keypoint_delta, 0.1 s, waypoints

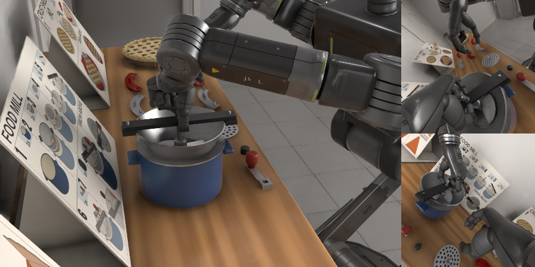R 22 386 961, 0 100 0, -91 0 -42, 36, tips 15 21 125, 23 73 125, 6 73 126, -10 40 66, -22 39 59. L -40 418 785, -4 100 3, 23 4 -97, 12, tips 18 -28 106, 18 -65 107, 6 -46 63, -10 -43 56, -22 -42 51. Base. Camera 556, 0 49 87, 100 0 0

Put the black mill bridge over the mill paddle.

R507503490511501505489501493t500493500i500507500m500507500r500500499l501500499 L500502500501500495499500504t500501500i500499500m500500500r500500500l500500500 B500500500
